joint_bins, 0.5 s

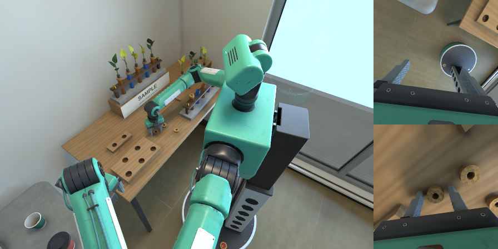R joints 64 36 -88 102 -114 81 -70, 535 -142 868, 0 0 -100, -69 -73 0, 54. L joints 6 92 20 128 108 -108 41, 365 434 1222, 0 0 -100, 0 -100 0, 110. Torso joints 727. Base. Camera 66 548 1852, 23 -62 -75, -94 -35 0

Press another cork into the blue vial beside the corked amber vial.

127 127 128 126 128 127 127 1 128 128 128 128 128 128 128 255 128 128 128 128
